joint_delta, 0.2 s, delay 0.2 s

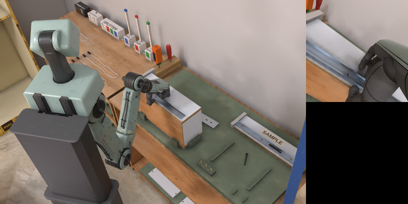R joints 13 4 141 -12 -108 13, 486 -115 1002, 3 1 -100, 83 -55 2, 27, tips 22 24 128, 22 88 130, 8 52 89, -14 49 79. Torso joints 656. Base. Camera -665 -580 2252, 64 28 -71, 27 -95 -13

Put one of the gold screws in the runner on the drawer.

R500492496501512503501t500500500i500500500m500500499r500500499 T519
